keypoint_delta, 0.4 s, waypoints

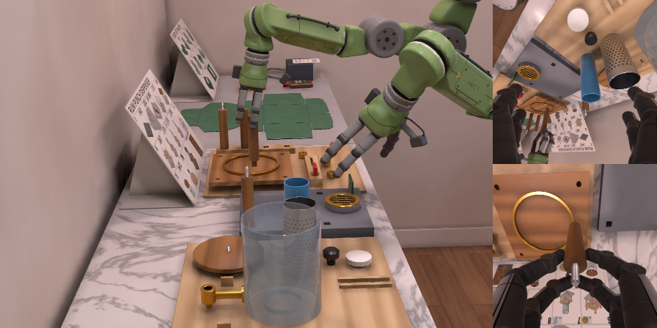R -21 502 1672, -20 98 2, -1 1 -100, 21, tips 18 -18 147, 18 19 147, -18 7 143, -18 -8 143. L 196 455 1252, -40 82 41, -72 0 -70, 126, tips 18 74 146, 18 -74 147, -18 -74 147, -18 74 146. Base. Camera 697, -1 35 94, 100 4 0

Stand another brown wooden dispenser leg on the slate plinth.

R488523428498500484499500514t500516494i500477491m500491496r500509496 L500500500500500499500500499t500499501i500500500m500500500r500500500 B500500500
